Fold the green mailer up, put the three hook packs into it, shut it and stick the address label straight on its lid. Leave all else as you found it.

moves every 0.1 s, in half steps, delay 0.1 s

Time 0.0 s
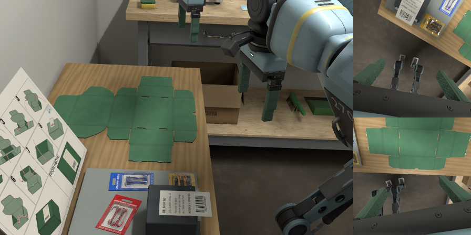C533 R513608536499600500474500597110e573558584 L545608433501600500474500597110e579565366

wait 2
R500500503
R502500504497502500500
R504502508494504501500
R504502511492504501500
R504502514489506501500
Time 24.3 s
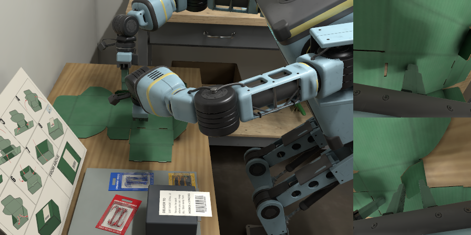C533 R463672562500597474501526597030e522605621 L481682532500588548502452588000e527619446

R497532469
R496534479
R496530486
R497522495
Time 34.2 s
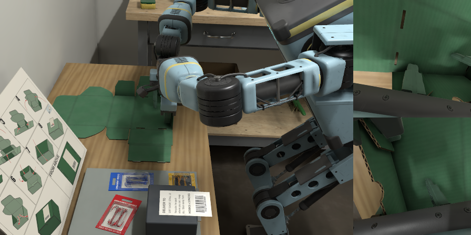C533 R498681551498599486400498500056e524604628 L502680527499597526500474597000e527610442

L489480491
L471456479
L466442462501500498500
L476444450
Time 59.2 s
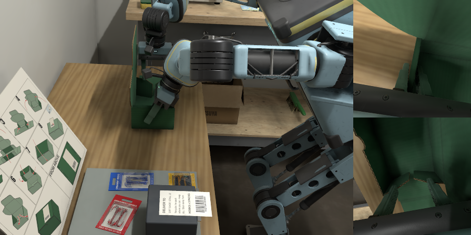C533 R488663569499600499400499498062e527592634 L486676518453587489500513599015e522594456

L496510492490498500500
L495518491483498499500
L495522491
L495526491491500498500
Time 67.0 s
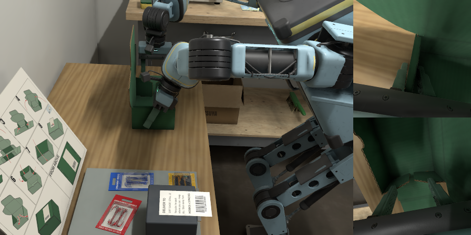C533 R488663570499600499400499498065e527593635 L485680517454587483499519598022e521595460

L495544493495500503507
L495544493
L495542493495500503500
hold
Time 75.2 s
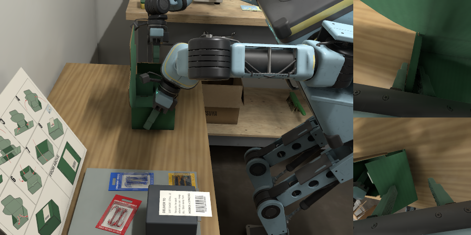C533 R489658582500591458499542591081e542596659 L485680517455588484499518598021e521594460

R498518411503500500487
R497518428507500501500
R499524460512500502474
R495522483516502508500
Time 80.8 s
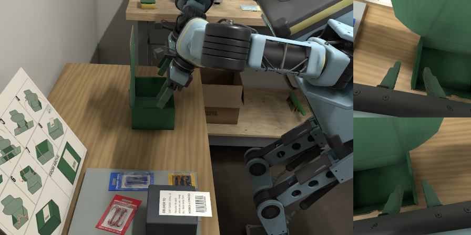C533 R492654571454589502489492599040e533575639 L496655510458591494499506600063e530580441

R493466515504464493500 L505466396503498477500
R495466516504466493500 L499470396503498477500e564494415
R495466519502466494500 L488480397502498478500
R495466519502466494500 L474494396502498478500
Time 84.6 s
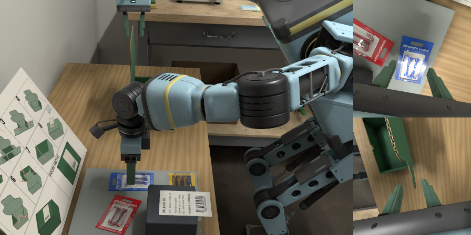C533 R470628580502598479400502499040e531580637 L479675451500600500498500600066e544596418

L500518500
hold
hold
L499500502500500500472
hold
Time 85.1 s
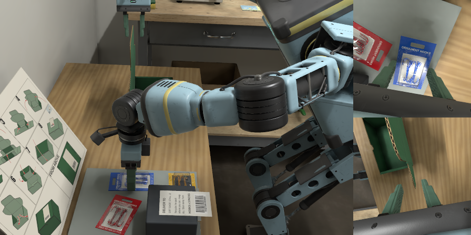C533 R470628580502598479400502499040e531580637 L479678451500600500498500600066e544597418

L500500500
hold
hold
hold
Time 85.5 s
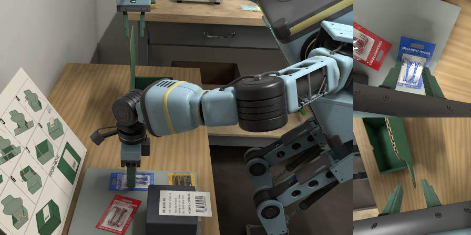C533 R470628580502598479400502499040e531580637 L479678451500600500498500600044e544597418

L500498500
L500488500
L500472500
L500446500e505470497
L502424501
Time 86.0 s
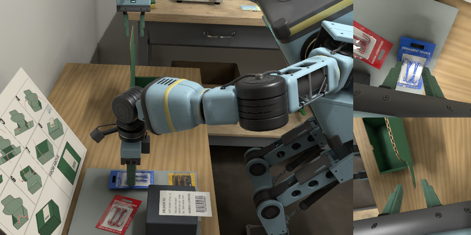C533 R470628580502598479400502499040e531580637 L479674451500600500498500600044e545594417

L502410501
L501414498
L500446500
hold
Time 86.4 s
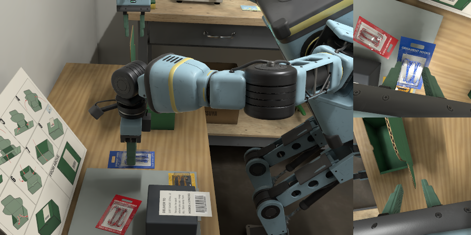C533 R470628580502598479400502499040e531580637 L479656451500600500498500600044e547588417

hold
hold
L503482503500484500500
L505468507500470500500
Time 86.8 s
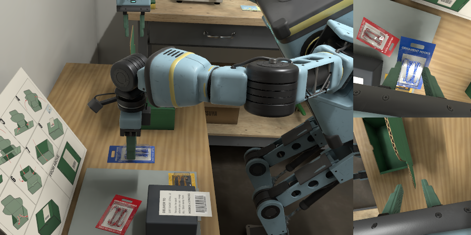C533 R470628580502598479400502499040e531580637 L479655451500600500496500600044e547588417

L510470516502464501500
L515482525500462500500
L522492531501462498500e504484501
L523496535501464498500
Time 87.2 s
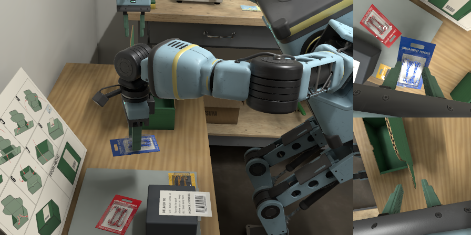C533 R470628580502598479400502499040e531580637 L482650455500600500469500595044e548585417

L524498537500464500500
L524500540500464500500
L527500540502464501500
L527502540503464500500
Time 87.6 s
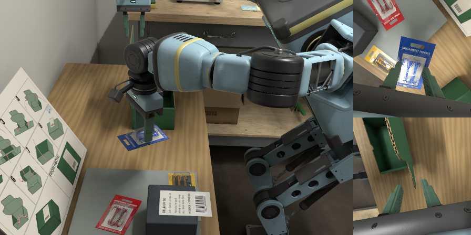C533 R470628580502598479400502499040e531580637 L487649463500600500445500584044e548583417

L527502540501464498500
L527502540500464500500
L526500541500464500500e494486511
L524500540500464500500e493484512
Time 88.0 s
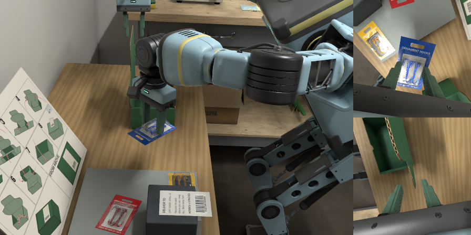C533 R470628580502598479400502499040e531580637 L493650472500600500425500566044e547581419

L521500541500464500500
L518502541501464498500
L514502543503464500500
L510502544502462501500
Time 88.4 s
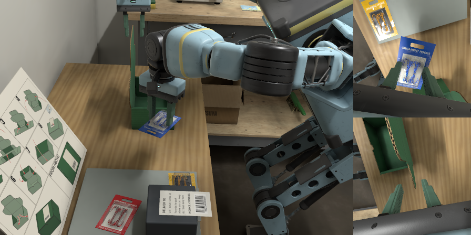C533 R470628580502598479400502499040e531580637 L497650480501600500410501543044e544579422

L503502544500464500500
L498504547500464500500
L491504555500464500500e470484546
L488504565502464501500
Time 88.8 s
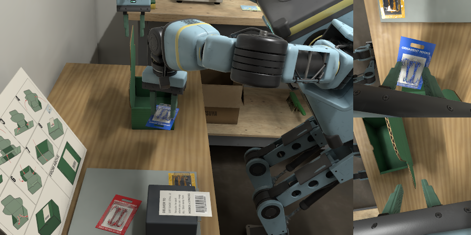C533 R470628580502598479400502499040e531580637 L498651490500600500402500517044e539577430

L487502582502472501500
L490504598500480500500
L491504606500490500500
L491504606e463496589
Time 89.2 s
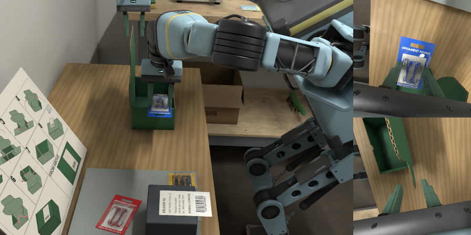C533 R470628580502598479400502499040e531580637 L495651509500600500400500498044e529576446

L491502606
L492504605
L495514601
L494526596
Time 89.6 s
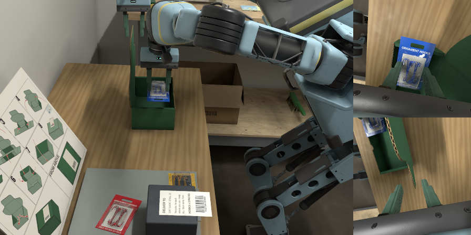C533 R470628580502598479400502499040e531580637 L494652531501600500400501498044e523578466

L494556570
L494584539e486544548
R500500500 L496602515
L497602503
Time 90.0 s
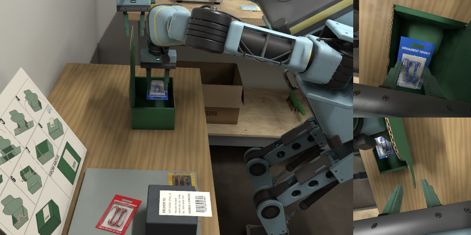C533 R470628580502598479400502499040e531580637 L493666544501600500400501498044e520587478

L500578500
L500544500
L500518500
L501506498
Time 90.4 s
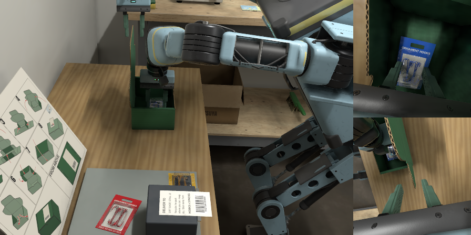C533 R470628580502598479400502499040e531580637 L493680545500600500400500498044e519594479

hold
hold
L500500500500500500513
hold
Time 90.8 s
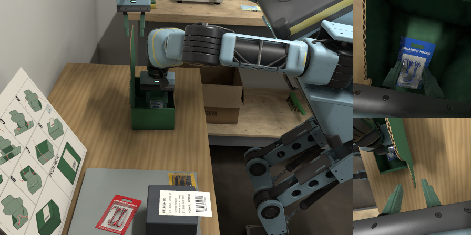C533 R470628580502598479400502499040e531580637 L493680544500600500400500498045e519594479

hold
hold
L500494500
L500462500
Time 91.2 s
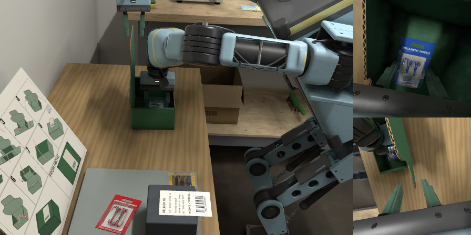C533 R470628580502598479400502499040e531580637 L493680544500600500400500498057e519594479

L500424500500500500509
L501404498
L502402491e512440482
L505420463
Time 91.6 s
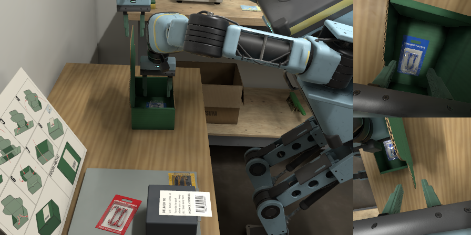C533 R470628580502598479400502499040e531580637 L493662544500600500400500498066e521583476

L506444430
L508470408
L509486401
L508494398
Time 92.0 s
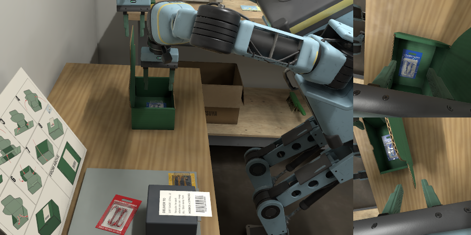C533 R470628580502598479400502499040e531580637 L494654526500600500400500498066e525577458

L507494400e532490413
L508494395e538488415
L509494397
L509492397
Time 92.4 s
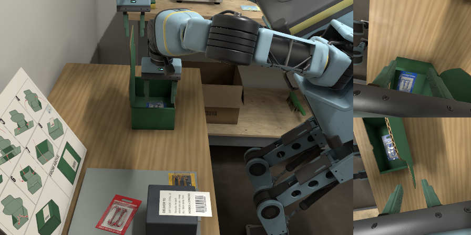C533 R470628580502598479400502499040e531580637 L496652504500600501400500498066e533576439

L509492397
L513492399
L518496399
L524500401
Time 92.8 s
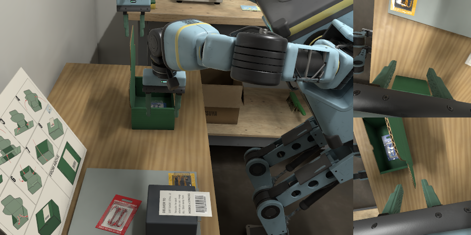C533 R470628580502598479400502499040e531580637 L499651483500600501400500498066e544579422

L530502400e567534428
L534504404e572530435
L537506404e577536437
R500500500 L539508405e577548444
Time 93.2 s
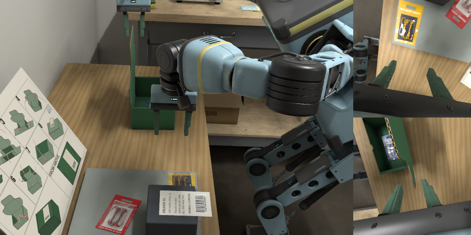C533 R470628580502598479400502499040e531580637 L506651462500600501400500498066e560586407

L535518410e575544453
L526546431
L515566456
L508550481
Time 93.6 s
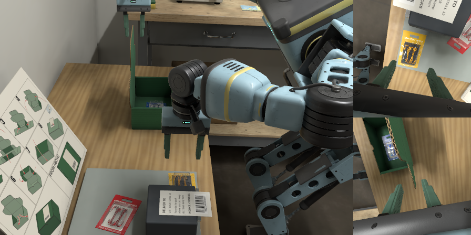C533 R470628580502598479400502499040e531580637 L511660447500600501400500498066e572594400

L502518494
hold
L500500500
L500504500
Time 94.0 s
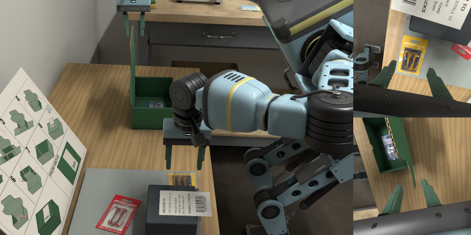C533 R470628580502598479400502499040e531580637 L512662446500600500400500498066e572595400

L502524501498498499500
L502544501
L502556501
L500554500
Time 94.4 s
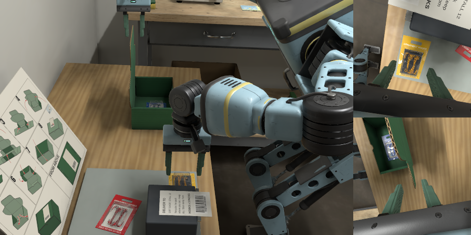C533 R470628580502598479400502499040e531580637 L512670446501600500400501497066e571597400

L500544500
L500534500e494502501
L500520500e496500502
Le496498502
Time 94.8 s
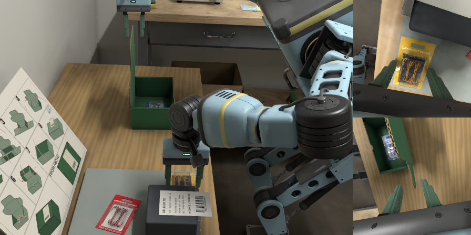C533 R470628580502598479400502499040e531580637 L512678446500600500400500497066e569598401

hold
L500500500500500500472
hold
hold
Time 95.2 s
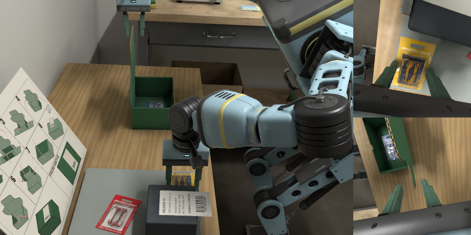C533 R470628580502598479400502499040e531580637 L512678446501600500400500497046e569598401

hold
L500498500
L500488500
L500472500
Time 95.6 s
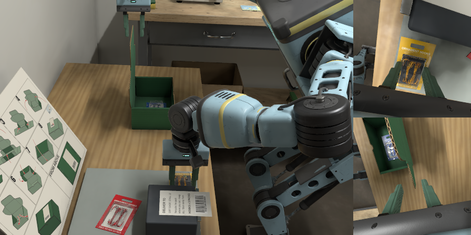C533 R470628580502598479400502499040e531580637 L512677446501600500400501497044e569598401

L500446500
L502422501
L502410501
L500416500500500500500
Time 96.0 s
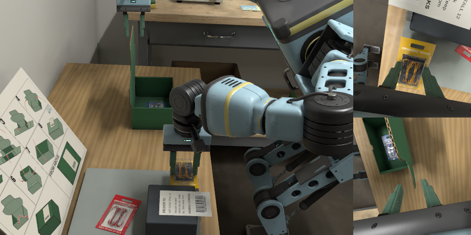C533 R470628580502598479400502499040e531580637 L512662446500600500400500498044e572595400

L500448500
L500482500
hold
hold
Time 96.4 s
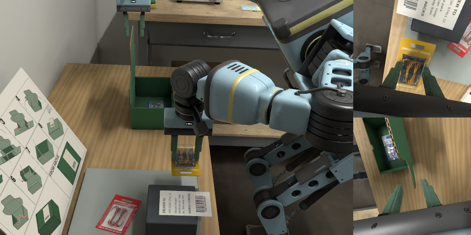C533 R470628580502598479400502499040e531580637 L512655446500600500400500498044e573594400

L491478526e482480509
L483458553e459466521
L474466577e438464535
L469488591e425472545
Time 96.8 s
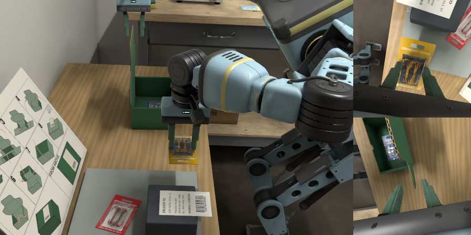C533 R470628580502598479400502499040e531580637 L509649456500600500400500498044e565588404

L466500596e421476552
L466502599e423474559
L469502598
L469504598
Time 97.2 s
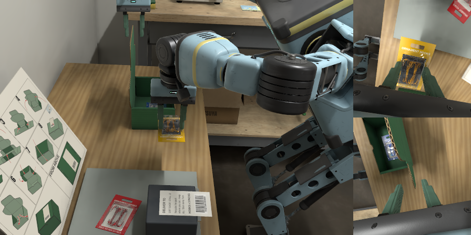C533 R470628580502598479400502499040e531581637 L502650477501600499400501498044e548583417

L470504600
L476506599502500501500
L480506600e446492575
L486504602e450492580
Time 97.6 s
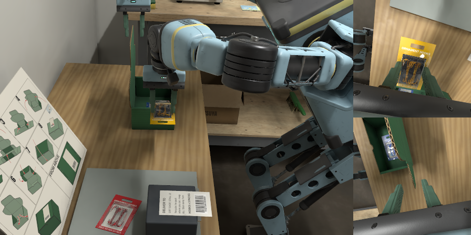C533 R470628580502598479400502499040e531580637 L497651498500600500400500498044e535582433

L489504602e454494584
L492504602e461498582
L492502602e465500587
L492502602e469502591
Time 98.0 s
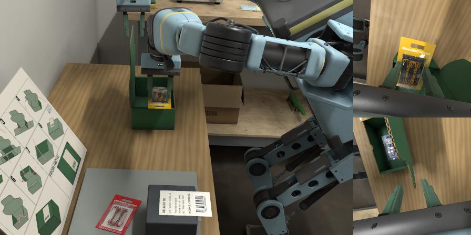C533 R470628580502598479400502499040e531580637 L495652520500600500400500497044e526581451

L491504603
L491514599
L494538583
L496566559
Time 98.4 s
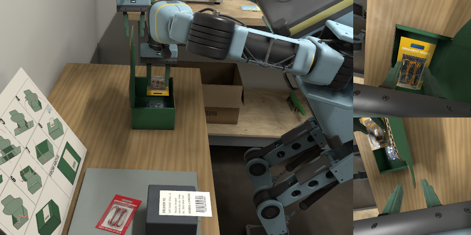C533 R470628580502598479400502499040e531580637 L493655540501600500400500497044e521584471

L496588530
L497594510
L500576500
L500546497e498518506
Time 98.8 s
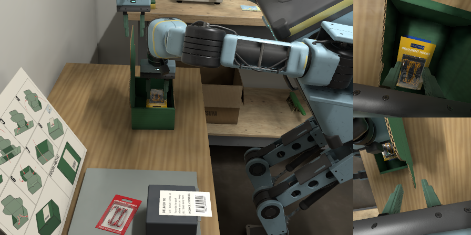C533 R470628580502598479400502499040e531580637 L493673545500600500400500498044e519595476

L498518499
L500504500
hold
hold
L500500500500500500513
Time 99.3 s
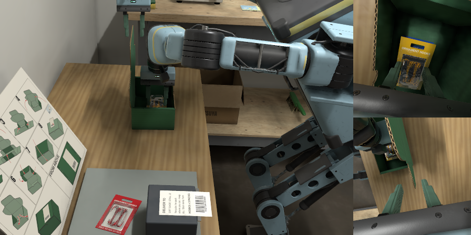C533 R470628580502598479400502499040e531580637 L493676544500600500400500497044e519595477

hold
hold
hold
L500494500
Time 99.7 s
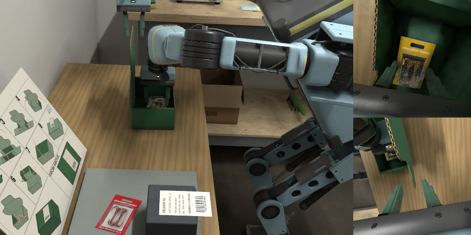C533 R470628580502598479400502499040e531580637 L493676545500600500400500497057e519595477

L500462500
L500426497500500500509
L501406486
L505408468
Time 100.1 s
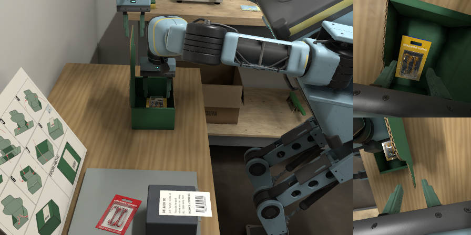C533 R470628580502598479400502499040e531580637 L493663543500600500400500498066e520588474

L506436435
L508468405
L509488391e524486401
L509492391e531488402
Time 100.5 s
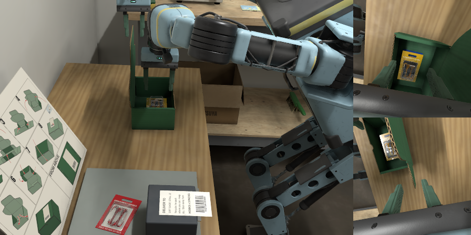C533 R470628580502598479400502499040e531580637 L494654526500600500400500498066e524582456

L510494390e536492405
L510494390498502499500e542496408
L509492388498504499500e548498410
L509492388498506499500
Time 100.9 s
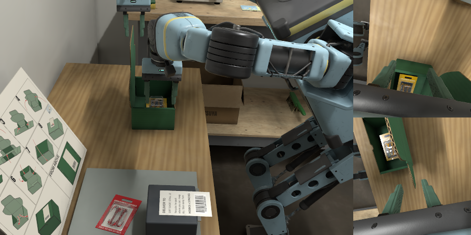C533 R470628580502598479400502499040e531580637 L496652499500600500400500500066e533581436

L505492390500510500500
L499494391500512500500
L486496391498512499500
L473498390498512499500e542510455
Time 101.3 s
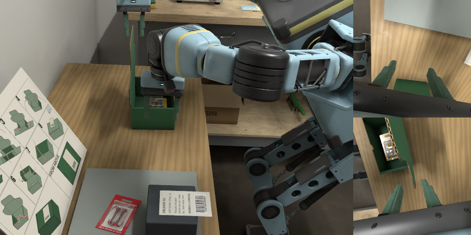C533 R470628580502598479400502499040e531580637 L496651478500600500400500507066e545584420

L464502396498512499500e532510467
L460502397500512500500e526510475
L460504397500512500500
L458502396499512502500
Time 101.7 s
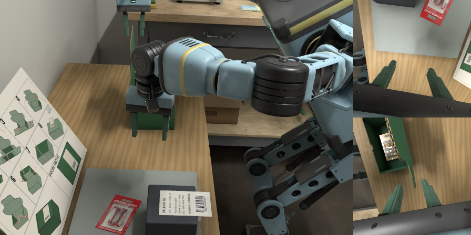C533 R470628580502598479400502499040e531580637 L487651456500600501401500516066e551587413

L459502399497512500500
L460504397497514500500
L458506396500514500500
L460514400500512500500e492506506
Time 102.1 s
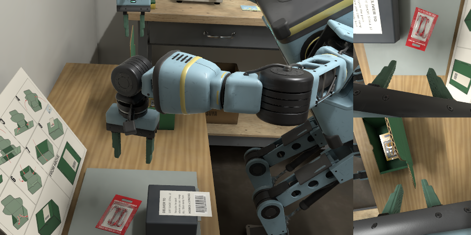C533 R470628580502598479400502499040e531580637 L478652434500600501403500526066e552590412

L471542425499508502500
L480566452499506502500
L489552478
L495520493
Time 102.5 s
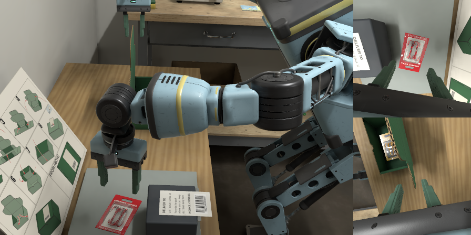C533 R470628580502598479400502499040e531580637 L474662422501600501405500530066e549594414

hold
hold
hold
L500524500
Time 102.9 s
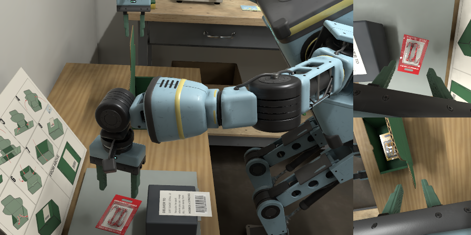C533 R470628580502598479400502499040e531580637 L474662422500600500405500530066e549594414

L502546501500502500500
L502558501
L499554502
L500546500
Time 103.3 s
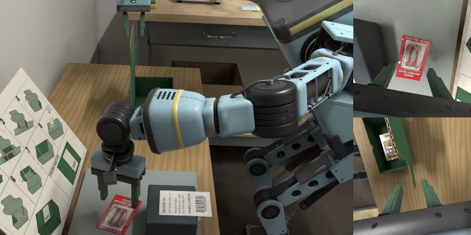C533 R470628580502598479400502499040e531580637 L474673422500600500405500531066e548599414

L500534500
L500520500
hold
hold
